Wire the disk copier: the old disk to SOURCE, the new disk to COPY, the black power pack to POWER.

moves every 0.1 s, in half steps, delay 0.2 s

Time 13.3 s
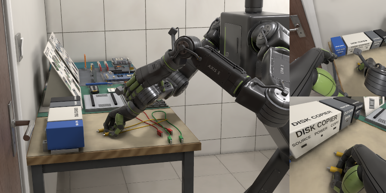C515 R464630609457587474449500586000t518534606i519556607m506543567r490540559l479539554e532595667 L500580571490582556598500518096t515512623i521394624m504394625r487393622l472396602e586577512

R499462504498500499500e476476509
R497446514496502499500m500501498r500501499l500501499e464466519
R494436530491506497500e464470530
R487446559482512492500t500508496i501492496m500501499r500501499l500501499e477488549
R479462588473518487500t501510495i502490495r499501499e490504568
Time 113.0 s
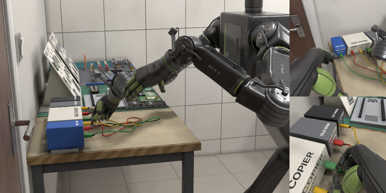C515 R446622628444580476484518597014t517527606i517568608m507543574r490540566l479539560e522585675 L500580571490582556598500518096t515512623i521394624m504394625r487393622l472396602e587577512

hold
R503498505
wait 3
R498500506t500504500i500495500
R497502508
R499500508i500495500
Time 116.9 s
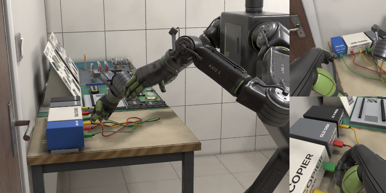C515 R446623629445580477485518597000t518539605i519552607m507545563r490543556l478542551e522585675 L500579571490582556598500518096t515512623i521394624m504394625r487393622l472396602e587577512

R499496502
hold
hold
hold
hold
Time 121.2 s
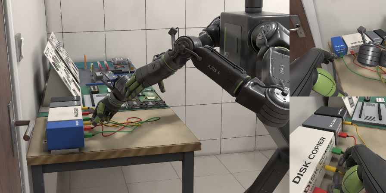C515 R448620615443580482484510598011t518529607i518566608m506543574r490540566l479539559e521576662 L500580571490582556598500518096t515512623i521394624m504394625r487393622l472396602e587577512

R501500503t500505500i501495500
R501504503
R503504503i500495500
Ri500495500
Rt500501500i500495500
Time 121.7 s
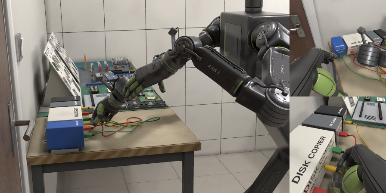C515 R448621615443580482484510598005t518533607i518561608m506543574r490540566l479539559e521577662 L500580571490582556598500518096t515512623i521394624m504394625r487393622l472396602e587577512

Rt500502500i501495500
Rt500503500i501494500
Rt500503500i500497500
Rt500503500i500500499
Rt500504499
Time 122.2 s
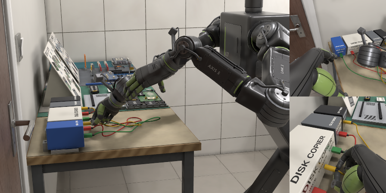C515 R448621615443580482484510598000t517535607i519556609m506543574r490540566l479539559e521577662 L500580571490582556598500518096t515512623i521394624m504394625r487393622l472396602e587577512

hold
Rt500504500
Rt500504500
Rt500501499i500496498
Rt501506496i501491495m500500498r500500498l500501499
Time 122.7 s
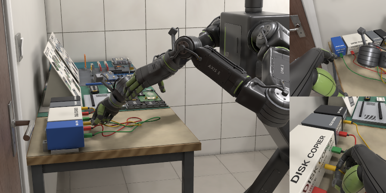C515 R448621615443580482484510598000t517538607i519558609m506544574r490540566l479539559e521577662 L500580571490582556598500518096t515512623i521394624m504394625r487393622l472396602e587577512

Rt502510493i503487492m500500497r500500497l501500497
Rt502513492i503486491m500500497r500500497l501500497
Rm500500497r500500497l501500497
Rm500500497r500500497
Rt502512493m500500497r500500497l500500498
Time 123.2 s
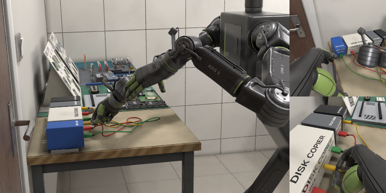C515 R448622615443580482484510598000t518538606i519557609m506544571r490540563l479539556e521577662 L500580571490582556598500518096t515512623i521394624m504394625r487393622l472396602e587577512

Rm501500497r500500497l500500498
R499496502e497490497
R497496501m500500497r500501497l500501498e496484494
R494496500e496484492
R492496499e498486489
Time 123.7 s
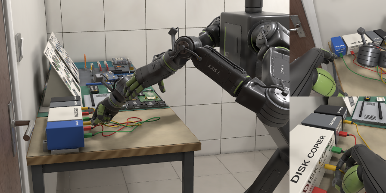C515 R448621615443580482484510598000t517538606i518557609m507544566r491540559l479539553e521576662 L500580571490582556598500518096t515512623i521394624m504394625r487393622l472396602e587577512

R490496499m500501498r499501499l500501499e498486489
R490494499e498484489
R490492499
R490492499i502488493r500502499l500501499
hold
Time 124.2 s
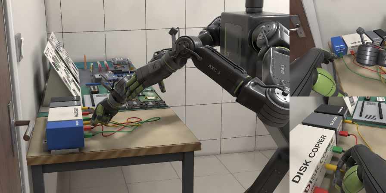C515 R448622615443580483484510598000t517539605i519556607m506545563r490541557l478541551e520573660 L500579571490582556598500518096t515512623i521394624m504394625r487393622l472396602e586577512

hold
R499498502500500500500
hold
hold
hold
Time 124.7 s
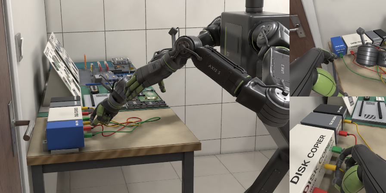C515 R448622615443581483485510598000t518540605i522555607m506545563r490543556l478542551e520573660 L500580571490582556598500518096t515512623i521394624m504394625r487393622l472396602e586577512

hold
hold
R497494497
R496494494
Re498484489
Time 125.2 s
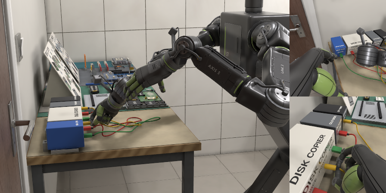C515 R448623615443581483485510598000t518540605i522555607m506545563r490543556l478542551e520573660 L500580571490582556598500518096t515512623i521394624m504394625r487393622l472396602e587577512

R494492492
hold
hold
hold
R497494497t501508495i499489494m500500501r500500501l500500501
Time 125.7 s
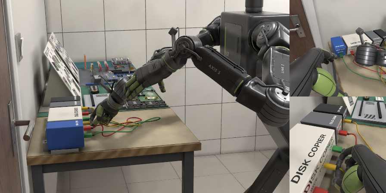C515 R448623615443581484486510598000t518540605i522556607m506545563r490543556l478542551e520572659 L500580571490582556598500518096t515512623i521394624m504394625r487393622l472396602e587577512

Rt500499501i498497497m500499505r500498503l501499504
Rt499490501i496508500m500501507r500499505l501498506
R499494497t499488500i496512500m500499509r500499505
Rt499488501i497512501m500500509
R501496503t499494501i498508501m500499507r500500502l500500502
R506486506t500498501i500502500m500500505r500500502
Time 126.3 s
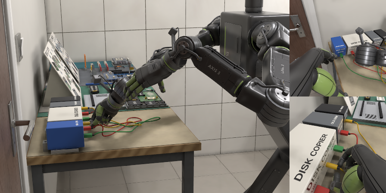C515 R447622614443580483485510598009t518530605i518565607m506544571r490541562l479540556e520572659 L500580571490582556598500518096t515512623i521394624m504394625r487393622l472396602e587577512

R513474506i500499500r500500502l500500502
R520458509m500501501r500500502
R528444510m500500498e479476531
R541432516500494500500r500499501l500499501e471464549
R551424524500486500500m500500498r500499501e471468566
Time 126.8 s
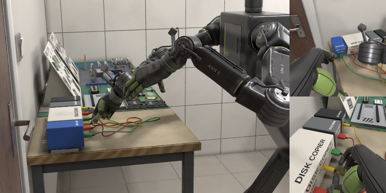C515 R450616615443580483485510598014t517526606i517568608m506544577r490541565l478540559e518571663 L500580571490582556598500518096t515512623i521394624m504394625r487393622l472396602e587577512

R558424534500476500500e475476580
R559428543501468498500l501500500
R556432546501464498500
R553438543500466500500
R545448534500470500500
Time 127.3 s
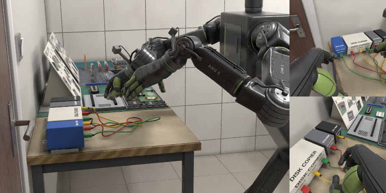C515 R464597622448580472466510593014t517527607i517568608m506544574r490540566l479539560e511563682 L500580571490582556598500518096t515512623i521394624m504394625r487393622l472396602e587577512

R535460527500476500500
R525470519500484500500e499480534
R516478514501490498500
R510488508501494498500
hold
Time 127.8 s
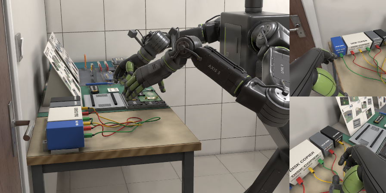C515 R474585629455580461446510584014t517527606i517568608m506544574r490540566l479539560e510559699 L500580571490582556598500518096t515512623i521394624m504394625r487393622l472396602e587577512

R501498503
hold
hold
hold
hold
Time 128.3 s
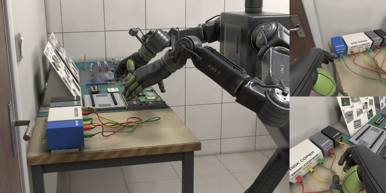C515 R475585629456581461445510583014t517527606i517568608m506544574r490540566l479539560e510558700 L500580571490582556598500518096t515512623i521394624m504394625r487393622l472396602e587577512

hold
hold
hold
hold
hold
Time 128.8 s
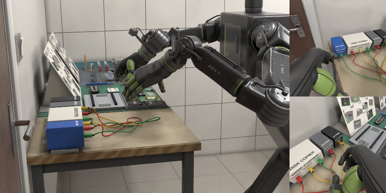C515 R475585629456581461445510583014t517527606i517568608m506544574r490540566l479539560e510558700 L500580571490582556598500518096t515512623i521394624m504394625r487393622l472396602e587577512

done
